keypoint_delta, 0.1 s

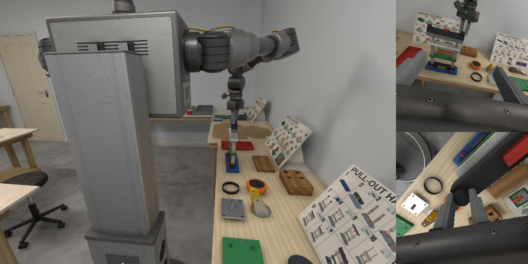R 201 271 959, 0 100 0, 61 0 80, 23. L -238 171 1024, 98 15 -11, -11 0 -99, 110. Base. Camera 1353, -1 33 95, 100 2 0

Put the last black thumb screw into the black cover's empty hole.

R499501500508500527492500475 L500500500 B500500500
